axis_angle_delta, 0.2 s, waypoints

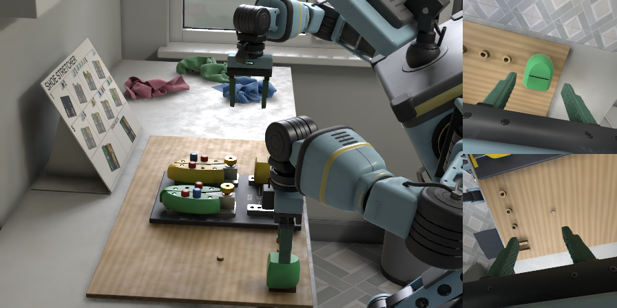R 502 -252 166, 0 7 -100, 100 0 0, 68. L 420 338 100, 0 0 -100, 0 100 0, 72. Base. Camera 484 1466 757, 3 -92 -39, -100 -5 3

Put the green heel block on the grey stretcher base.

right position: 0.3 -1.2 0.0; rotation: -1.00 0.01 0.00 4.0
left position: 0.0 0.0 0.0; rotation: 0.56 0.38 0.74 0.1
base: 0.1 0.0 0.0
